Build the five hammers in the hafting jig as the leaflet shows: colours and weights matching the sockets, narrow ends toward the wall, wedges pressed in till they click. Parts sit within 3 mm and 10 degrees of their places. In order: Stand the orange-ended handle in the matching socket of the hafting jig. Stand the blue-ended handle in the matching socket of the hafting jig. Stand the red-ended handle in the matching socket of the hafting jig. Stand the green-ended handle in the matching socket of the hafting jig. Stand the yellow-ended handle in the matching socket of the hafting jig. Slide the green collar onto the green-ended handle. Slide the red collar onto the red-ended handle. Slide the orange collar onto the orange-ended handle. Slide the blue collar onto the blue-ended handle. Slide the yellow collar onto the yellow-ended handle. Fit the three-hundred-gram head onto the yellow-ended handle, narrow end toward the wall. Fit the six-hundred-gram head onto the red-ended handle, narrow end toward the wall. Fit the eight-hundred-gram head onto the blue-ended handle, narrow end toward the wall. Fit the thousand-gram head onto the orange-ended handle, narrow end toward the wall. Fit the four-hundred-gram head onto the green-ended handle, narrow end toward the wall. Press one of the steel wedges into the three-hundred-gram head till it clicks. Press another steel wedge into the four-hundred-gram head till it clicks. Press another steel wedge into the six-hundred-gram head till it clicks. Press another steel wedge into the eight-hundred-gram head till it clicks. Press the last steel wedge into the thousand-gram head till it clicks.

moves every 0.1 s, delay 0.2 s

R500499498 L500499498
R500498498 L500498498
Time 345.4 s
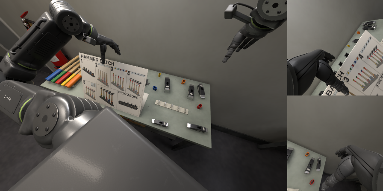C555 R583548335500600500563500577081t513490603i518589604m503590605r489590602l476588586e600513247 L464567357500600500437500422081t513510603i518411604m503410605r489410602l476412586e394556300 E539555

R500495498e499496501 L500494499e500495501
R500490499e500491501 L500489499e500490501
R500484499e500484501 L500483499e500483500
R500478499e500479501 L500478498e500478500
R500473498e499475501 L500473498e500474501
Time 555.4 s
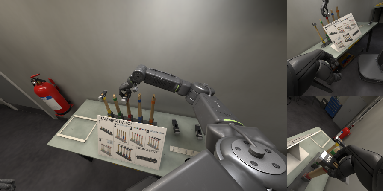C544 R475604361500600503403500523024t513520605i520556606m506557606r492535548l482534543e567571328 L372628250531592477449496414023t513479605i520442605m505443605r492466555l482467549e381553186 E475544

R501490499t500499500i500502500m500502500
R501483499t500498500i500502500m500502500
R501473499t500496500i500503500m500504500
R502466499t500498500i500503500r500500501e497483505
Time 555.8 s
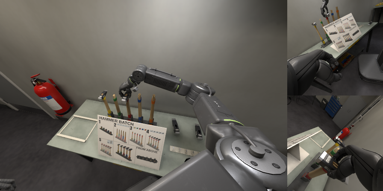C544 R475603361500600503403500523029t513517605i520559606m506559606r492534548l482534544e566571329 L372628250531592477449496414023t513479605i520442605m505443605r492466555l482467549e381553186 E475544

R502462499t500501500r500500503l500500502e497481505
R502461499m500500499r500499503l501500503e496480505
R501466500i500499500r500498503e497480504
R501473500t500501500r500499503l500500501e497479504
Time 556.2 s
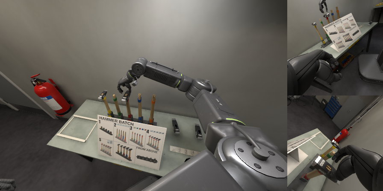C544 R475593361500600503403500523034t512515605i520562606m506562606r492534549l481534545e566566330 L372628250531592477449496414023t513479605i520442605m505443605r492466555l482467549e381553186 E475544

R501484500r500500502l500500501e500485502
Rl500500501
R502497499r500501502l500499503
hold
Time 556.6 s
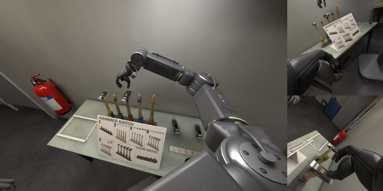C544 R475584361500600503403500523032t513517605i520561606m506562605r492533553l482534547e565559331 L372628250531592477449496414023t513479605i520442605m505443605r492466555l482467549e381554186 E475544

Rl500500501
Rl501500501 B499499499
B495492491
B488480477
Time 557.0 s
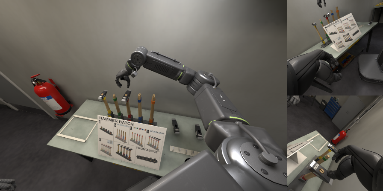C544 R475583361500600503403500523032t513517605i520561606m506562605r492534555l482533550e565559331 L372628250531592477449496414023t513479605i520442605m505443605r492466555l482467549e381554186 E475544

B479467462
B472458450
B468453444
B469453445
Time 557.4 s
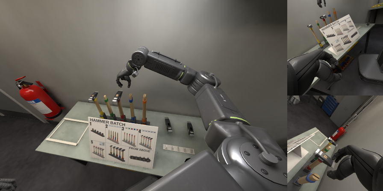C544 R477583361501600503403500523032t513517605i520561606m506562605r492534555l483533550e565559332 L374629250531592477449496414023t513479605i520442605m505443605r492466555l482467549e382553184 E475544

B473458452
B480469464
B488483479
hold
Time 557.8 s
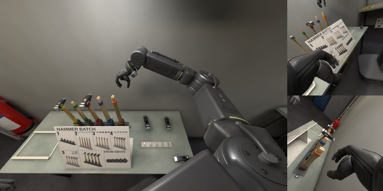C544 R474583361500600503403499523032t513517605i520561606m506562605r492534555l483533550e560559332 L371627250530593477449495414023t513479605i520442605m505443605r492466555l482467549e377553184 E475544

hold
hold
hold
hold
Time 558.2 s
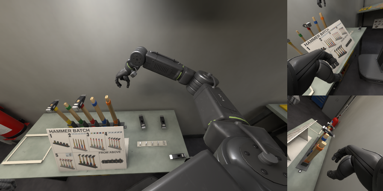C544 R475583361501600503403500523032t513517605i520561606m506562605r492534555l483533550e565559332 L372628250531592477449496414023t513479605i520442605m505443605r492466555l482467549e381554187 E475544

hold
hold
hold
hold
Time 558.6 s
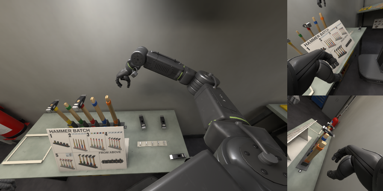C544 R475583361500600503403500523032t513517605i520561606m506562605r492534555l483533550e565559331 L372628250530593477449496414023t513479605i520442605m505443605r492466555l482467549e380553186 E475544

hold
hold
R504501499
R509508499500499500500t500495500i500506500m500505500
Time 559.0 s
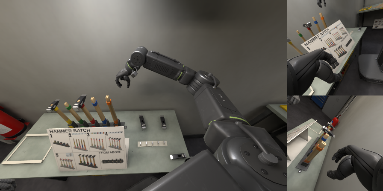C544 R475583361500600503403500523032t513517605i520561606m506562605r492534555l483533550e566559331 L372628250531592477449496414023t513479605i520442605m505443605r492466555l482467549e381553186 E475544

R517517499500497500500t500493500i500508500m500507500
R528530499499496500500
R537540500499495500500
R542548500499496500500
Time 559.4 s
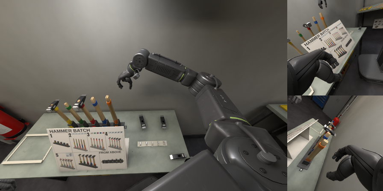C544 R478586361500600503402500521043t513512605i520567606m506567605r492534555l483533550e568560331 L372628250531592477449496414023t513479605i520442605m505443605r492466555l482467549e381553186 E475544

R543551499499496500500
R543552498499497500500
R543552498499497500500
R543553499499497500500
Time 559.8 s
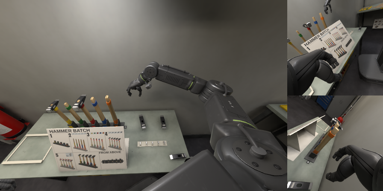C544 R490601361500600502401500517046t512510605i520569606m506569605r492534555l483533550e579566325 L372628250531592477449496414023t513479605i520442605m505443605r492466555l482467549e380553186 E475544

R543553499499497500500
R544553499499497500500e522507483
R544552499499498501500
R543552498499498501500
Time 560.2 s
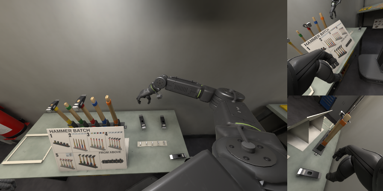C544 R506621360500600500401500513046t513510605i520569606m506569605r492534555l483533550e589571318 L372628250531592477449496414023t513479605i520442605m505443605r492466555l482467549e380554186 E475544

R543552498
R543553498499499500500
R543553498500499500500
R543553497500498500500
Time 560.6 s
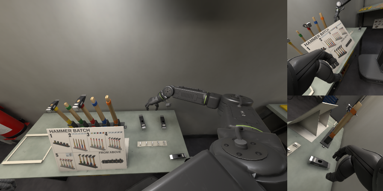C544 R521639360499600499401499511046t513510605i520569606m506569605r492534555l483533550e596574313 L372628250531592477449496414023t513479605i520442605m505443605r492466555l482467549e380554186 E475544

R542552497501497500500
R541551496501495500500
R537549496501493499500
R530541496501492499500
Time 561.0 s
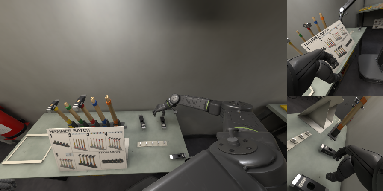C544 R535658359498600499400498508046t513510605i520569606m506569605r492534555l483533550e598579308 L372628250531592477449496414023t513479605i520442605m505443605r492466555l482467549e380554186 E475544

R520531497501492499500
R511518498501494499500
hold
hold
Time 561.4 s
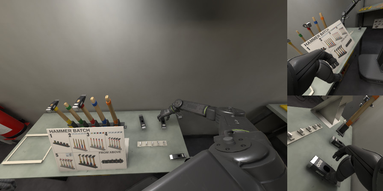C544 R544671358499600499400499500046t513510605i520569606m506569605r492534555l483533550e595586306 L372628250530593477449496414023t513479605i520442605m505443605r492466555l482467549e380554186 E475544

R501499499
hold
R501501499
R501510498e495503502
R501519497501501499500t500505500i500497500m500497500
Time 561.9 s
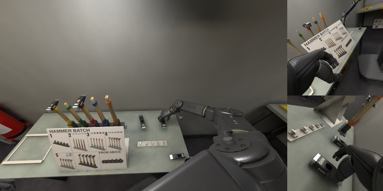C544 R545673358499600500400499497046t513510605i520569606m506569605r492534555l483533550e594587306 L372628250531592477449496414023t513479605i520442605m505443605r492466555l482467549e380554186 E475544

R501524497t500507500i500495500m500495500
R500523497i500495500m500495500
R500515498t500505500i500494500m500495500
R500507499t500505500i500494500m500495500
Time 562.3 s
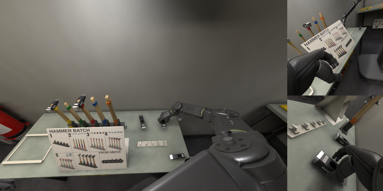C544 R546679357500600500400500498038t513515605i520565606m506565605r492534555l483533550e592590306 L372628250531592477449496414023t513479605i520442605m505443605r492466555l482467549e380554186 E475544

Ri500494500m500495500
Rt500500499i500499500m500497500
Rt501510498i499494499m499496499r500500499l500500499
Rt502521494i498489497m499492497r500500498l500500498
Rt503528491i498485496m499488495r500500497
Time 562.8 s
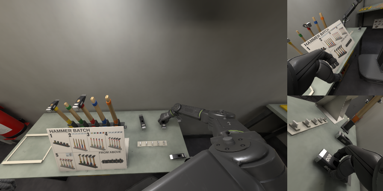C544 R545682357500600501400500498030t513518604i520560606m505560606r492534555l483533550e590592306 L372628250531592477449496414023t513479605i520442605m505443605r492466555l482467549e380554186 E475544

Rt502526491l500500498
Rt502526491i498485496m500487496r500500498l501500498
R501497500r500500498
R500488500r500500498l500500498
R498475500
R489459499499500500500m499487495r500500498l500500498
